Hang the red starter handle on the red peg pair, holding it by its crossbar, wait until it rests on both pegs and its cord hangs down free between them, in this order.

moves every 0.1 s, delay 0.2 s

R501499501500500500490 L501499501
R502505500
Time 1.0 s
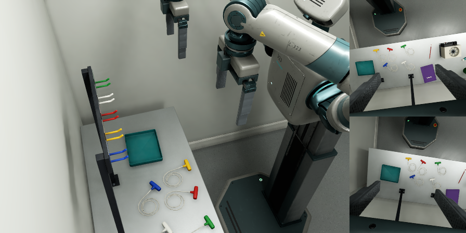C548 R502676494500600500527500404128e525626575 L536662410500600500527500404128e609618371

R503515499500501500485
R504530496500502501500
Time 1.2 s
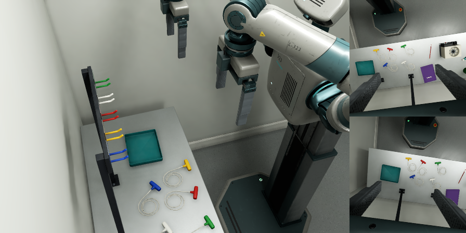C548 R502676495500600500527500404118e525626575 L536662410500600500527500404128e609618371

R506544494500503501489e489511500
R507556491500504501500e487514498
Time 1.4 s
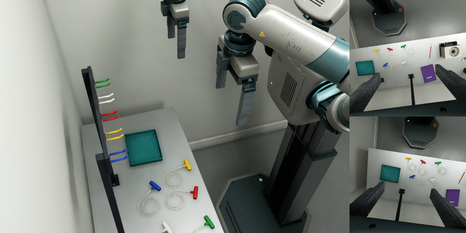C548 R502679494500600500527500404107e525626575 L536662410500600500527500404128e608618371

R508565489500505500490e485516495
R509570488500506500500e482518491
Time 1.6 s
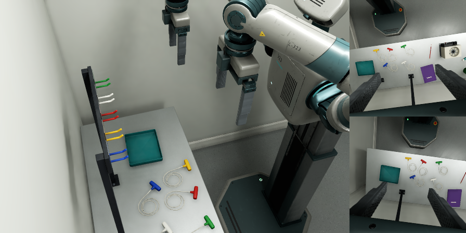C548 R503687493499600500525500403096e523628575 L536662410500600500527500404128e608618371

R510572487500506501500e480519487
R511572487499506501500e480520484
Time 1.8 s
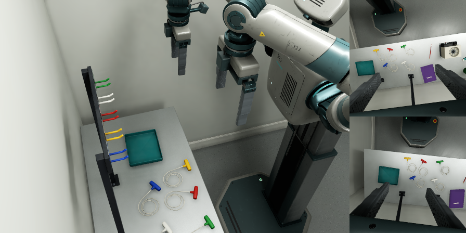C548 R504699491499600501522501402086e521630574 L536662410500600500527500404128e608618371

R511572486499505501500e480521480
R511572486499505501500e479523476
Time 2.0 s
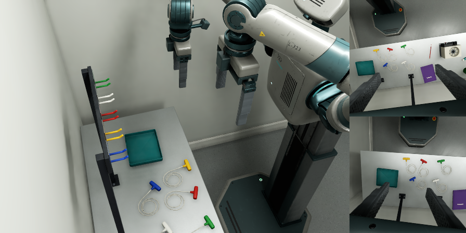C548 R505711488499600501518501402086e518633572 L536662410500600500527500404128e608618371

R511572486499505501500e479524472
R512572485499506501500e479526468
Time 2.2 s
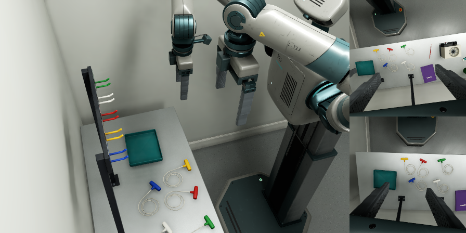C548 R507724486498600501515501401086e515636569 L536662410500600500527500404128e608618371

R512572485499506501500e480528465
R512571485500506501500e480531462
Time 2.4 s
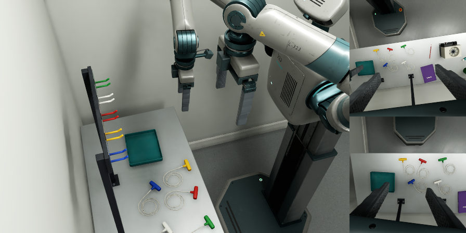C548 R509736483498600501512501401086e511640565 L536662410500600500527500404128e608618371

R512571485500506501500e481533460
R512571485499505501500e482537459
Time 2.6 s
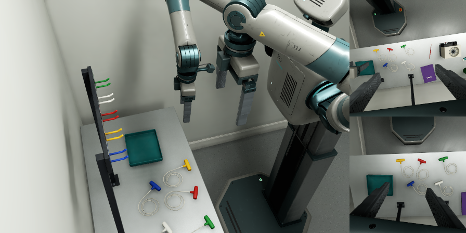C548 R511748481497600501508501400086e508644559 L536662410500600500527500404128e608618371

R512572485499505501500e483540458
R511571485499505502500e485544458
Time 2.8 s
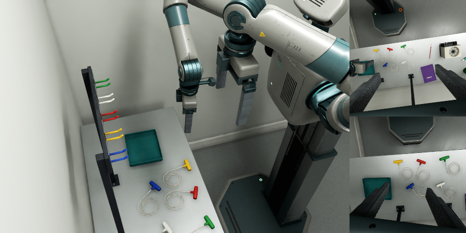C548 R512761478497600501504502400086e505650552 L536662410500600500527500404128e608618371

R511571485499506502500e487548458
R511572485499506502500e489553460
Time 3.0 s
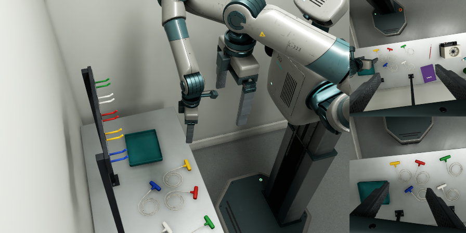C548 R515776474497600501501501400086e500659541 L536662410500600500527500404128e609618371

R511572485499506501500e487568470
R511572485499506501500e489573475
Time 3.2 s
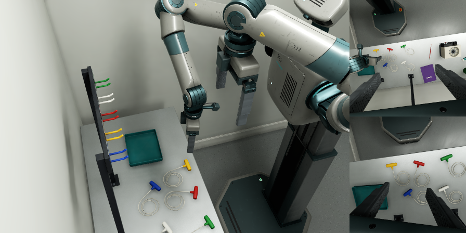C548 R516788472496600501497501400086e499668534 L536662410500600500527500404128e609618371

R511572485499506501500e491581482
R511572486499505502500e496580483
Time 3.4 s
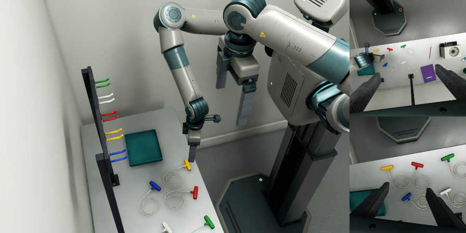C548 R518798470495600501494501400086e498673531 L536662410500600500527500404128e609618371

R511571486499505502500e502578483
R511569487499505502500e506578488
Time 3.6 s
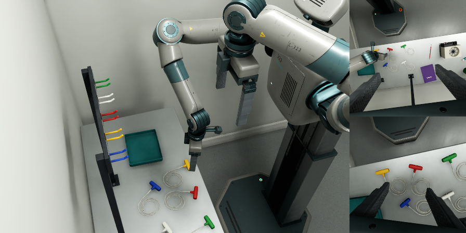C548 R519810467495600501491501400086e496687527 L536662410500600500527500404128e609618371

R509563488499505501500e509572492
R508556490e510562495
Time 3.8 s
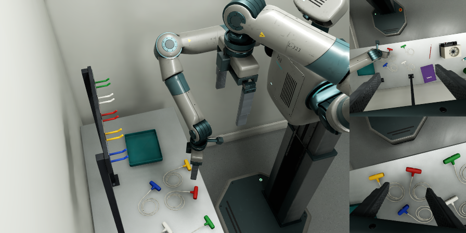C548 R521823464495600501488501401086e496700524 L536662410500600500527500404128e609618371

R505546492499502501500
R504535495
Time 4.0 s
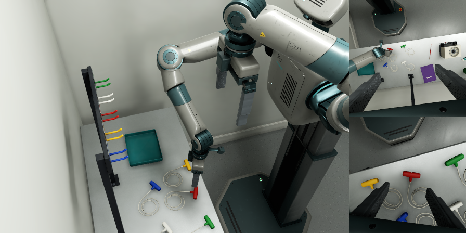C548 R523834462494600502485501401086e497713523 L536662410500600500527500404128e609618371

R503525497e507526499
R503515498e505520501
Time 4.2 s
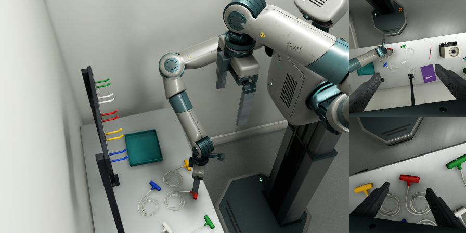C548 R524841460494600501484500401086e499722521 L536662410500600500527500404128e609618371

hold
hold
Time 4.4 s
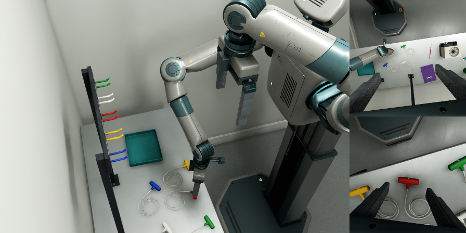C548 R524846460494600501484500401086e500726521 L536662410500600500527500404128e609618371

R500499501
hold
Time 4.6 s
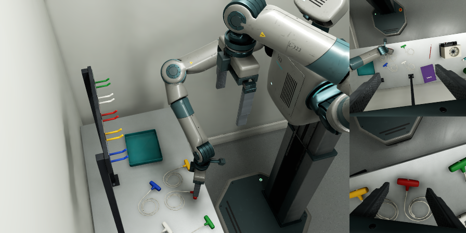C548 R525847460494600501484500401086e501729521 L536662410500600500527500404128e609618371

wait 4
R501498502
hold
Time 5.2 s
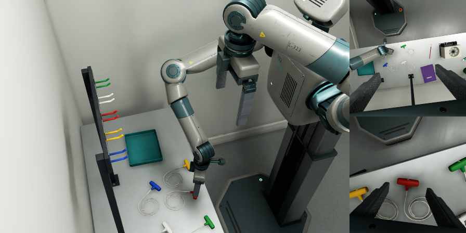C548 R524847460494600501484500401086e501729521 L536662410500600500527500404128e609618371

hold
hold
R500507501
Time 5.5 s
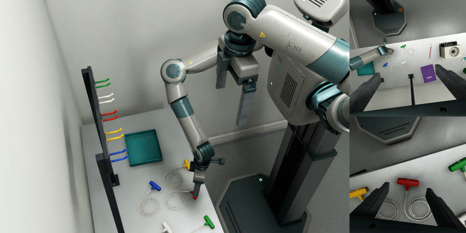C548 R524847460494600501484500401086e501729521 L536662410500600500527500404128e609618371

R499516501500499500500
R499525501e508526502
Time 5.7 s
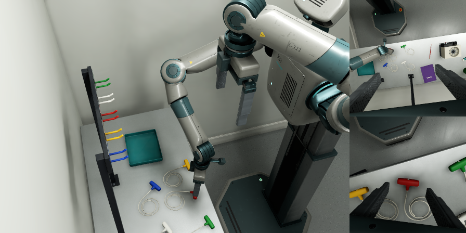C548 R524847460494600501484500401086e501729521 L536662410500600500527500404128e609618371

R499529501500498500500e510533506
R500529501e511533506
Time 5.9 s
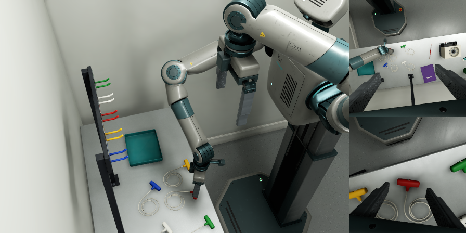C548 R524850460494600501484500401086e501730521 L536662410500600500527500404128e609618371

R500526501
R500519501
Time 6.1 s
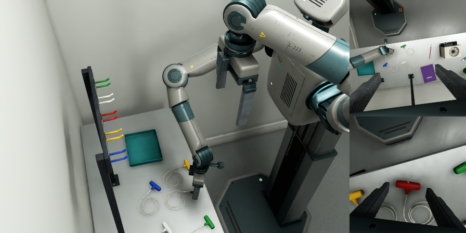C548 R524855460494600501485500401086e503735522 L536662410500600500527500404128e609618371

R500513501
R500506501
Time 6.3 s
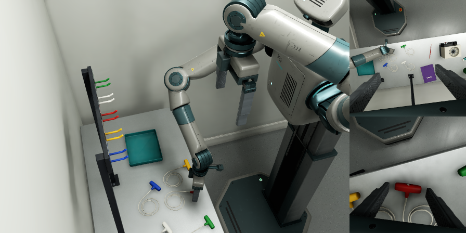C548 R524859460494600501486500401086e504740523 L536662410500600500527500404128e609618371

hold
R501500501
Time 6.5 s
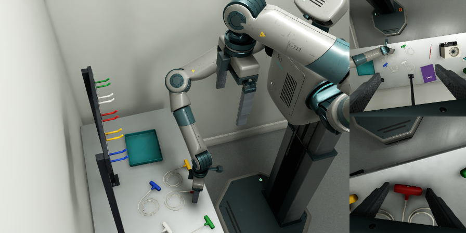C548 R524862460494600501486500401086e505742523 L536662410500600500527500404128e609618371

R501500501500500500460
R501500501500500500460
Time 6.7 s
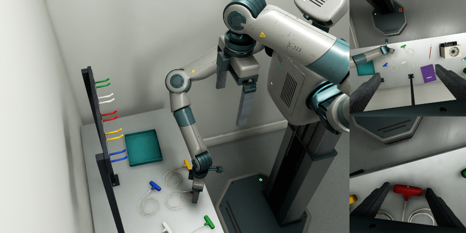C548 R524862460494600501486500401086e506743523 L536662410500600500527500404128e609618371

R501500501500500500460
R501499501500500500490
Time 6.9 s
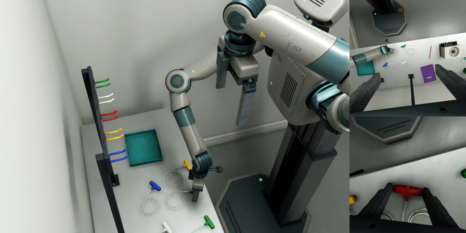C548 R524862460494600501486500401064e506743522 L536662410500600500527500404128e609618371

R501499501500500500490
R501499501500500500490
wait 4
R500490501
R499479501500501501500
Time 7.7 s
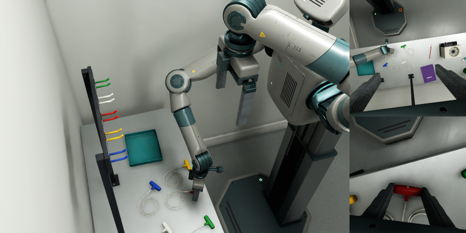C548 R524862460494600501486500401064e506743522 L536662410500600500527500404128e609618371

R497463500499504502500
R495450499498508503500
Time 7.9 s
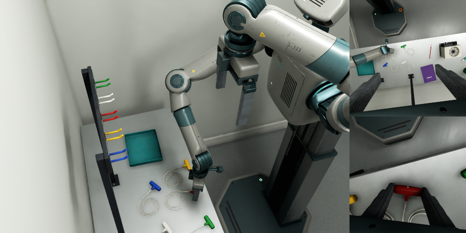C548 R524861460494600501486500401064e506743522 L536662410500600500527500404128e609618371

R492440498497515506500
R489435497495522508500
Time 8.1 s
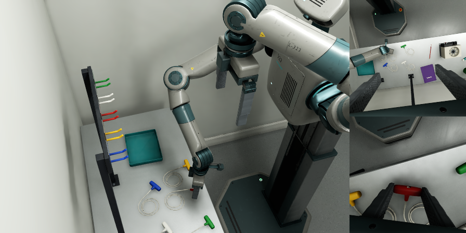C548 R523855459492600501483499401064e504739523 L536662410500600500527500404128e609618371

R487434496493528511500
R485435496491531512500
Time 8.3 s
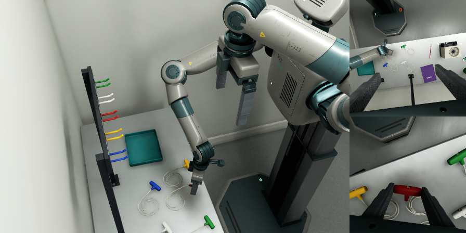C548 R522844459489599499475497403064e501734525 L536662410500600500527500404128e609618371

R484436496489531512500
R482437496488531512500e492474508
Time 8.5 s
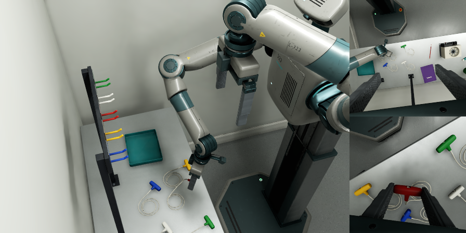C548 R519833458483598498460491409064e499728527 L536662410500600500527500404128e609618371

R480436495487530511500
R479436494486530511500
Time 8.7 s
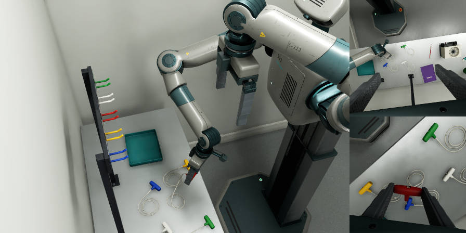C548 R517823457475597495445482419064e498724529 L536662410500600500527500404128e609618371

R478435493485530511500
R477435494484529511500
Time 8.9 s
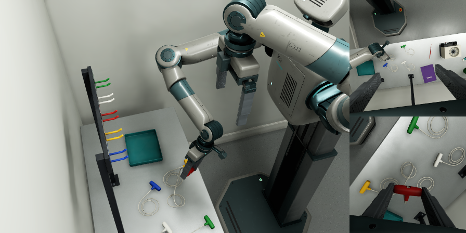C548 R513812456468594493433472431064e496720530 L536662410500600500527500404128e609618371

R476435493482528510500
R476435494481527510500
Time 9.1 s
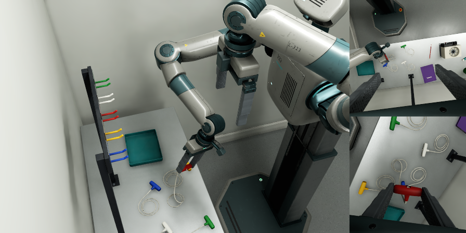C548 R508798454459591490423460451064e495714531 L536662410500600500527500404128e609618371

R475434494480527510500e497478505
R475434494480526510500e498478502
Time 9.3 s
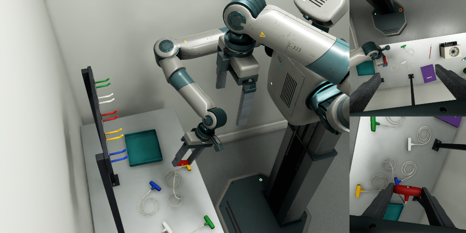C548 R505790453454588488419453464064e495712532 L536662410500600500527500404128e609618371

R474434493479526509500e498479503
R475436493478525509500e498472501
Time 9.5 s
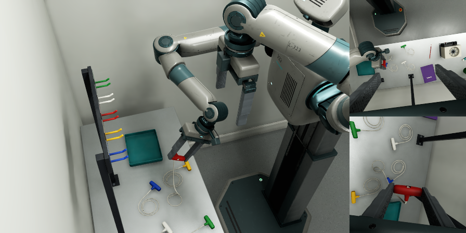C548 R501779452447584486418445483064e494709533 L536662410500600500527500404128e609618371

R474435493476524509500e499463503
R475436494475523509500e500457503
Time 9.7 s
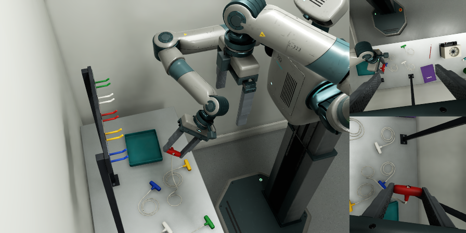C548 R495765450439578484421440508064e494703534 L536662410500600500527500404128e609617371

R475436494474521508500e502457504
R475436494473521508500e503457504
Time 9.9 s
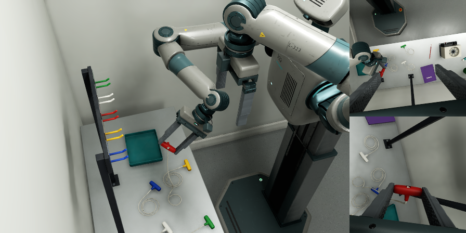C548 R492757449435574483425438522064e494699534 L536662410500600500527500404128e609618371

R474438494472520508500e504461504
R474439493472519508500e505462504
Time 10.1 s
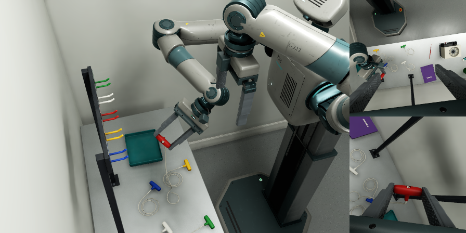C548 R487747448429568480431440541064e494692534 L536662410500600500527500404128e609618371

R475441493471517508500e505466506
R475442494470516508500e504475507
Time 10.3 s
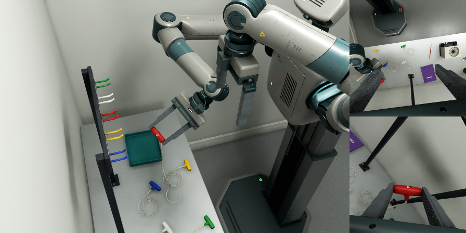C548 R482734447422559479442447562064e495681535 L536662410500600500527500404128e609618371

R475443494469515507500e505475507
R475445495469514507500e504481506
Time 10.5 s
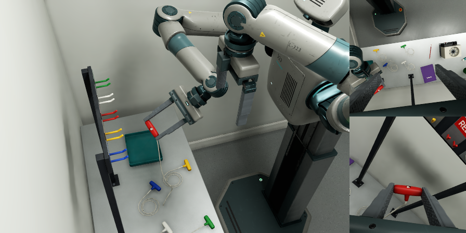C548 R478727445419554477449454572064e496678535 L536662410500600500527500404128e609618371

R477449495470512507500e502488506
R480455496473510506500e502490505
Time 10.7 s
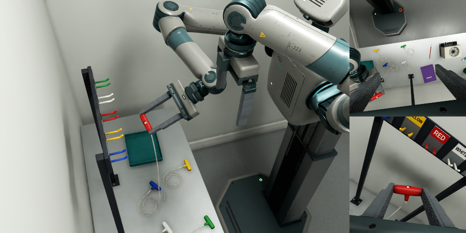C548 R474717444415546475458466584064e496674537 L536662410500600500527500404128e609618371

R482461496478507505500e504486504
R485466496482505504500e504486503
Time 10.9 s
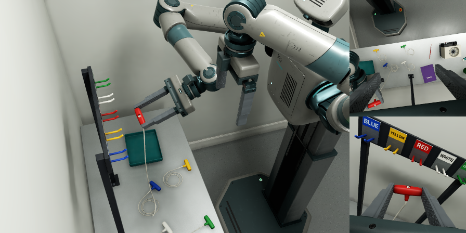C548 R469707443411537474466484593064e497670538 L536662410500600500527500404128e609618371

R488473497488503503500
R491480499492502502500
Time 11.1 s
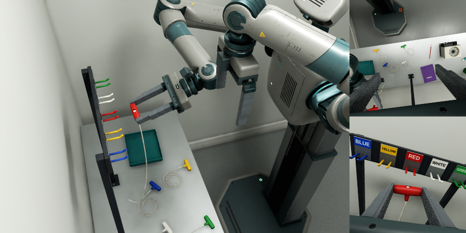C548 R467702442409533474469491595064e498669538 L536662410500600500527500404128e609618371

R495488500
R498494501
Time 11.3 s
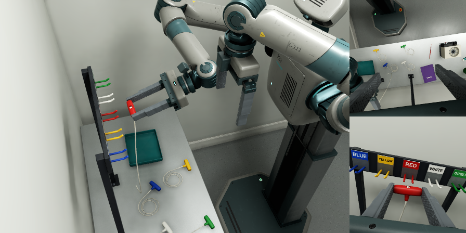C548 R464697441408529473471499596064e498666539 L536662410500600500527500404128e609618371

hold
hold
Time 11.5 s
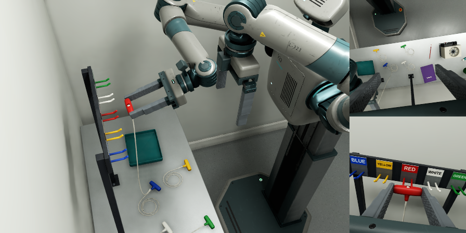C548 R463696441408529473472500596064e498666539 L536662410500600500527500404128e609618371

hold
hold
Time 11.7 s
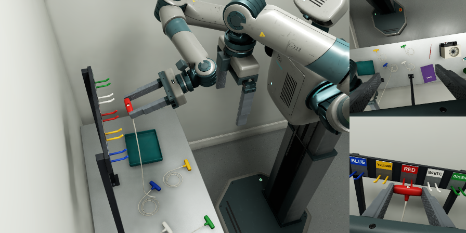C548 R463696441408528473472500596064e498666539 L536662410500600500527500404128e609618371

hold
R502499502
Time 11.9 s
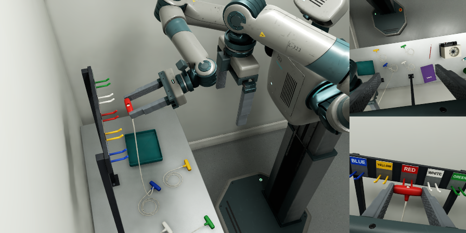C548 R463696441408528473472500596064e498666539 L536662410500600500527500404128e609618371

hold
hold
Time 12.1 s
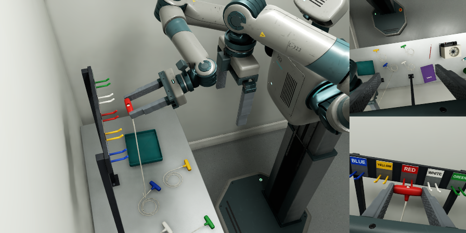C548 R463696441408528473472500596064e498666539 L536662410500600500527500404128e609618371

hold
hold
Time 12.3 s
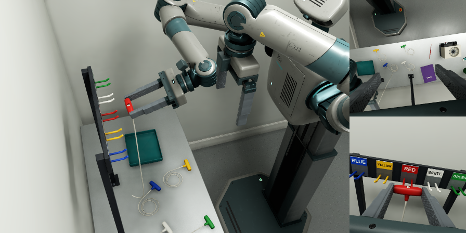C548 R463696441408528473472500596064e498666539 L536662410500600500527500404128e609618371

hold
hold
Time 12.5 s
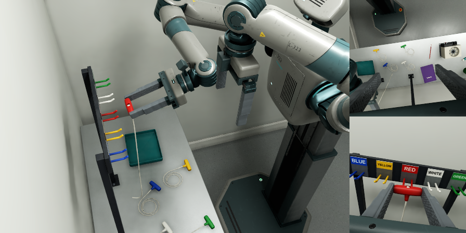C548 R463696441408528473472500596064e498666539 L536662410500600500527500404128e609618371

hold
hold
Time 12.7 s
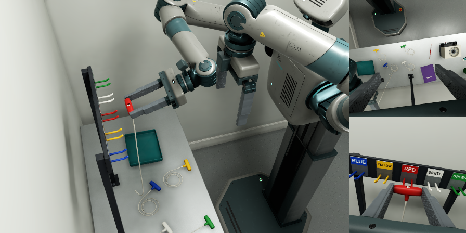C548 R463696441408528473472500596064e498666539 L536662410500600500527500404128e609618371

hold
hold
